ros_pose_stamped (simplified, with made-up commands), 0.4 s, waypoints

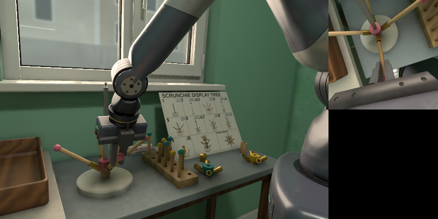R 530 91 129, 29 -18 -94, -54 -84 0, 11. Camera 178 498 357, 47 -87 -17, -87 -48 5
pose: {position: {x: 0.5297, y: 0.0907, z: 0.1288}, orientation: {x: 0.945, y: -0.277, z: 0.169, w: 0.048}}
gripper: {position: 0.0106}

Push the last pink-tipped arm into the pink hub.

pose: {position: {x: 0.5419, y: 0.0826, z: 0.1190}, orientation: {x: 0.946, y: -0.278, z: 0.162, w: 0.041}}
gripper: {position: 0.0000}
